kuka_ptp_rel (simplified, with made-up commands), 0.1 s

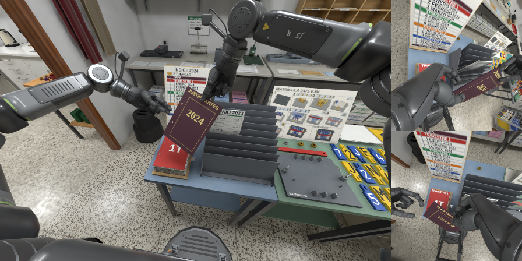R joints 115 16 -96 74 -62 82 -98, 468 38 362, -50 46 -73, 77 -15 -62, 0, tips 16 41 124, 24 54 125, 7 53 125, -10 42 56, -22 41 51. L joints 99 64 -96 94 138 -59 51, 456 185 307, -40 -87 -30, -78 15 61, 33, tips 15 -23 125, 23 -71 125, 6 -71 126, -10 -40 66, -21 -39 59. Torso joints 377. Base. Head 8 45. Camera 75 13 601, 70 10 -71, 14 -99 0

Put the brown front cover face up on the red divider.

R: PTP_REL {A1 -0.19, A2 0.22, A3 0.08, A4 0.37, A5 0.01, A6 -0.34, A7 0.08}
L: PTP_REL {A1 0.05, A2 -0.07, A3 0.01, A4 -0.05, A5 0.02, A6 -0.11, A7 -0.03}
